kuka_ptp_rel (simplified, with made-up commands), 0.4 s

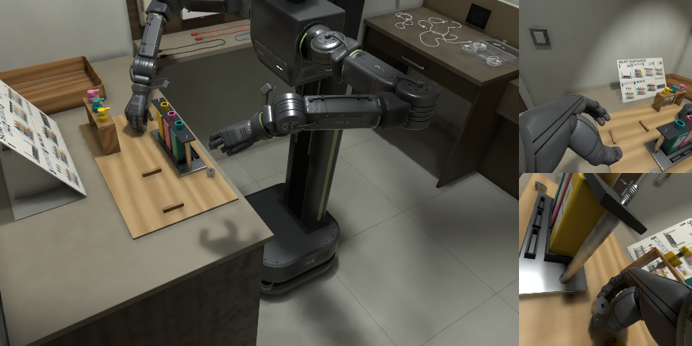R joints 88 51 -121 100 72 -22 15, 519 -179 823, 0 0 -100, 70 71 0, 22, tips 13 20 105, 20 54 106, 6 54 105, -9 34 55, -18 33 50. L joints 72 97 -72 122 111 -39 31, 440 293 1058, 0 -66 -76, -100 0 0, 42, tips 12 -12 104, 20 -67 105, 5 -66 105, -9 -34 55, -18 -33 50. Torso joints 717. Base. Camera 818 1045 1698, -41 -63 -66, -86 51 4

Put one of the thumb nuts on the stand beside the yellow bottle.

R: GRIP(3.8)
R: SET_thumb({thumb_x 2.4, thumb_y 18.6, thumb_z -7.5})
R: SET_index({index_x -1.7, index_y -7.8, index_z -3.5})
R: SET_middle({middle_x -1.0, middle_y -7.2, middle_z -4.0})
R: SET_ring({ring_x 0.0, ring_y 0.0, ring_z -2.6})
R: SET_little({little_x 0.2, little_y 0.0, little_z -1.0})
